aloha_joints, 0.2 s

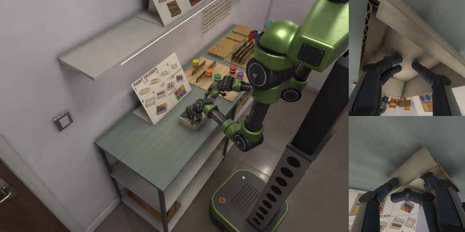R joints -24 -2 88 -23 -48 -102, 515 -17 910, 19 44 -88, -83 55 9, 12, tips 0 -26 146, 12 27 150, -12 -21 112. L joints -14 -6 89 -23 -46 -110, 500 109 882, 19 -33 -93, 80 60 -5, 19, tips 0 19 146, 12 -17 145, -12 -18 147. Torso joints 806. Base. Camera -199 918 2062, 50 -46 -74, -69 -72 -2
[-0.244, -0.105, 1.552, -0.408, -0.805, -1.921, 0.15, 0.000, 0.019, 0.146, 0.012, -0.017, 0.145, -0.012, -0.018, 0.147, -0.410, -0.033, 1.538, -0.398, -0.840, -1.786, 0.10, 0.000, -0.026, 0.146, 0.012, 0.027, 0.150, -0.012, -0.021, 0.112, 0.806, 0.000, 0.000, 0.000]

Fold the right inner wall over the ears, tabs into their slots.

[-0.254, -0.103, 1.502, -0.445, -0.763, -1.866, 0.25, 0.000, 0.019, 0.146, 0.012, -0.041, 0.152, -0.012, -0.018, 0.146, -0.402, -0.032, 1.549, -0.362, -0.836, -1.843, 0.00, 0.000, -0.021, 0.146, 0.012, 0.023, 0.149, -0.012, -0.021, 0.110, 0.805, 0.000, 0.000, 0.000]
